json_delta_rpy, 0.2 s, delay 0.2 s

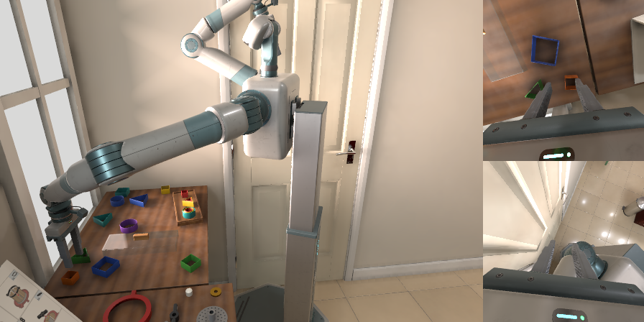R 107 -313 736, -32 -26 -91, -63 77 0, 41. L 621 537 88, 0 -1 -100, -28 96 -1, 57. Base. Camera -245 1166 807, 31 -87 -38, -94 -33 -2

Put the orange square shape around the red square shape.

{"right": {"position": {"x": 0.4, "y": -0.1, "z": 0.0}}, "left": {"position": {"x": 0.4, "y": 1.1, "z": -1.2}, "rotation": {"roll": -0.1, "pitch": 0.0, "yaw": -0.2}}}
